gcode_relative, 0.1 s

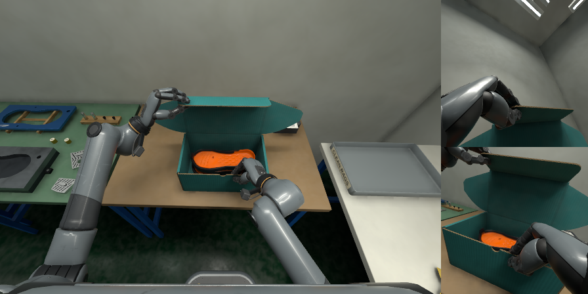R 449 -52 137, 20 47 -86, 98 -2 21, 0, tips 17 37 123, 24 51 125, 6 51 124, -13 50 121. L 582 109 346, 38 -91 -18, -41 1 -91, 0, tips 17 -37 123, 24 -51 124, 6 -53 125, -13 -56 122. Base. Head 0 52. Camera 125 0 710, 62 0 -79, 0 -100 0

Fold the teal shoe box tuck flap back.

T2 M100 (ring) 0.0 -1.0 0.1
